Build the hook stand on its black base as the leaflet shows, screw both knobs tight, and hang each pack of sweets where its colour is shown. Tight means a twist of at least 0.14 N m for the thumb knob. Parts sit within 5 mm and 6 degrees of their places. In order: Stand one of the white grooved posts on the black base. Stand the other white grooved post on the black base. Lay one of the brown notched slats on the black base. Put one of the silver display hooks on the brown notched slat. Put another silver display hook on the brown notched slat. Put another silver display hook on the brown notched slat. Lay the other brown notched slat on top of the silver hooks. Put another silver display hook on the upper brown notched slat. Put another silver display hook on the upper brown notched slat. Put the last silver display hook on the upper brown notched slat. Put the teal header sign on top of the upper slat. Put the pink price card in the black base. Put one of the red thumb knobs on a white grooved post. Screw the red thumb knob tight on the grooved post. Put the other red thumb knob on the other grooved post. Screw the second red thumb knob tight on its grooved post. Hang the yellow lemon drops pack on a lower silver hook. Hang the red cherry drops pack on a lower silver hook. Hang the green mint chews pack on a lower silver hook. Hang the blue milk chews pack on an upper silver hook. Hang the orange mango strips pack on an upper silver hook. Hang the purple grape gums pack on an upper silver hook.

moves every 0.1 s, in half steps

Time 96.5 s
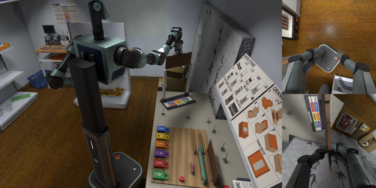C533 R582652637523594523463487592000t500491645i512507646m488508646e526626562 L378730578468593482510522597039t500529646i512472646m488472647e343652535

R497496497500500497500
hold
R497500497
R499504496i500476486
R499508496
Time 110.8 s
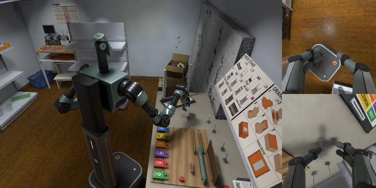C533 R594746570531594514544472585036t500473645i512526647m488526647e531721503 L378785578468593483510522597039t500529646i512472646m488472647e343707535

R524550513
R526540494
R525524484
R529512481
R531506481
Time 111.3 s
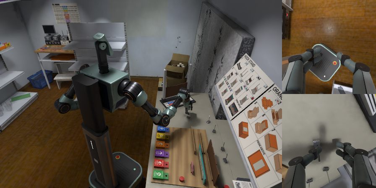C533 R601756569531594515544472585036t500473645i512526647m488526647e531720503 L378785578468593483510522597039t500529646i512472646m488472647e343707535

R533504483
R531506484
R530508483
R527510480
R524510479
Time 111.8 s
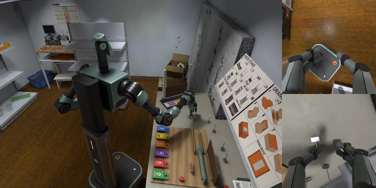C533 R610759565531594515543472586036t500473645i512526647m488526647e536717501 L378785578468593482510522597039t500529646i512472646m488472647e343707535

R517504483
R510492487500498500500
R498480488500480503500
R491474489500462506500
R490474488501452507500
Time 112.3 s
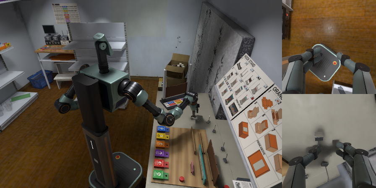C533 R612757561527594519532473591036t500473645i512526647m488526647e539714497 L378785578468593482510522597039t500529646i512472646m488472647e343707535

R491478486499446508500
R491482486499444508500
R492482488499446508500
R494480490501446507500
R491480489499446508500
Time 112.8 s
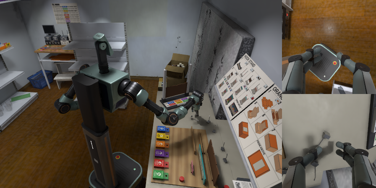C533 R609752558508596528487474596036t500473645i512526647m488526647e544708493 L378785578468593483510522597039t500529646i512472646m488472647e343707535

R491480489499446508500
R491482489499448508500
R492484491501454507500
R494486492500464506500
R496490495500478503500
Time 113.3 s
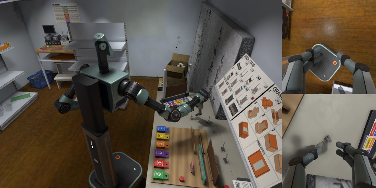C533 R607748556489596527449471581036t500473645i512526647m488526647e548704497 L378785578468593483510522597039t500529646i512472646m488472647e343707535

R497496497498490501500
R497496500
R497496500500500500500
R497498500
hold
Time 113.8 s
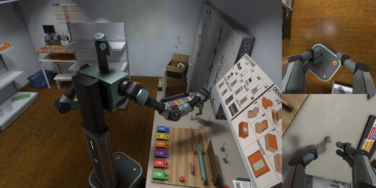C533 R607748556487596526446471579036t500473645i512526647m488526647e549703498 L378785578468593482510522597039t500529646i512472646m488472647e343707535

R497500500
R497510503500504500500
R497524505499508498500
R495536507500510497500
R494542508500510497500
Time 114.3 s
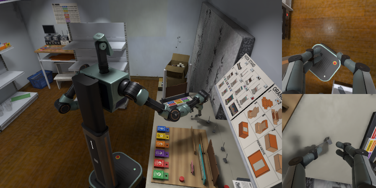C533 R607753557489596527449472581036t500473645i512526647m488526647e547705498 L378785578468593482510522597039t500529646i512472646m488472647e343707535

R494540508500508500500
R493536511500504500500
R495530510
R495524507
R495512504
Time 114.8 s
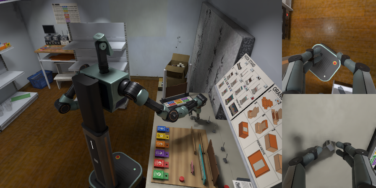C533 R606763559490596527452472583036t500473645i512526647m488526647e545708501 L378785578468593482510522597039t500529646i512472646m488472647e343707535

hold
hold
R499498498
Rt500508500i500494500m500507500
Rt500511499i500489497
Rt500511499m500508500
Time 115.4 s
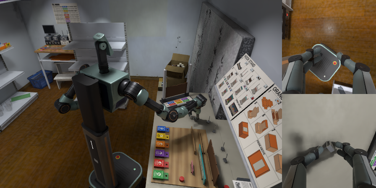C533 R606763559490596527452472583030t500479645i512521646m488530647e545708501 L378785578468593482510522597039t500529646i512472646m488472647e343707535

Rt500511498i500490497m500507500
Rt500511498i500491498
Rt500511497i500492498
Rt500511497i500492498
Rt500511496i500491496
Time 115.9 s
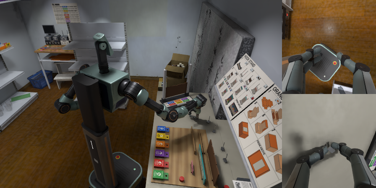C533 R606763559490596527452472583017t500491644i512513644m488537647e545708501 L378785578468593482510522597039t500529646i512472646m488472647e343707535

Rt500511496
Rt500511496i500490496
hold
hold
hold
R499480498
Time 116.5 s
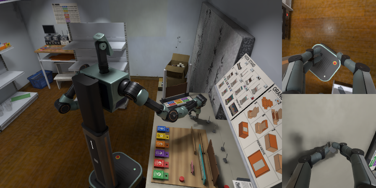C533 R606763559490596527452472583015t500493644i512515645m488537647e545708501 L378785578468593482510522597039t500529646i512472646m488472647e343707535

R499464498
R499458498
R497464500
R497476500
hold
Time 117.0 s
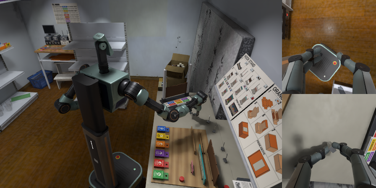C533 R606755559490596527452472583015t500493644i512515645m488537647e546707499 L378785578468593483510522597039t500529646i512472646m488472647e343707535

hold
hold
R498488513497504500500
R496474527496510501500
R496458545494518500500
R495446556492524499500
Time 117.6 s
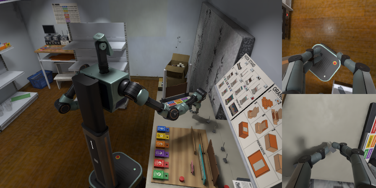C533 R606751564492597525458474587015t500494644i512515645m488537647e546706505 L378785578468593483510522597039t500529646i512472646m488472647e343707535

R495436559492526499500
R493436553493526498500
R493452538496520498500
R495466522497512500500
R498480513
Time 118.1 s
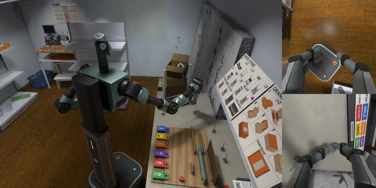C533 R605737576497598520476479595015t500494644i512515645m488537647e547702517 L378785578468593482510522597039t500529646i512472646m488472647e343707535

R498492504500502500500
hold
hold
B501501500
B508505500
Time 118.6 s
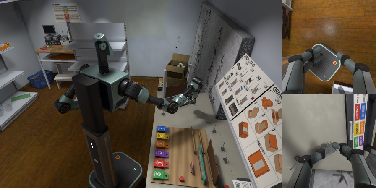C533 R605737577497598520477479595015t500494644i512515645m488537647e547702518 L378785578468593483510522597039t500529646i512472646m488472647e343707535

B520512500
B534521500
B542526500
B544527500
B539524500
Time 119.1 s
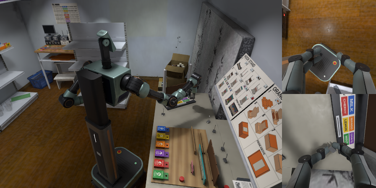C533 R607737598497598520477480595015t500494644i512515645m488537647e549702538 L380785599468593482510522597039t500529646i512472646m488472647e345707555

B529518500
B515510500
hold
hold
hold
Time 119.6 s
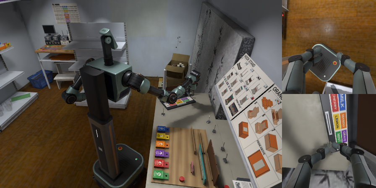C533 R608736606497598520477479595015t500494644i512515645m488537647e550702547 L381785607468593483510522597039t500529646i512472646m488472647e346706564

hold
hold
hold
hold
hold
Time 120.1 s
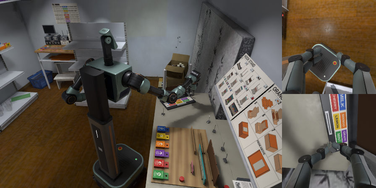C533 R608737607497598520477480595015t500494644i512515645m488537647e550702547 L381785607468593482510522597039t500529646i512472646m488472647e346707564

hold
hold
R497492515502500499500
R494484534505502496500
R486470551504506492500
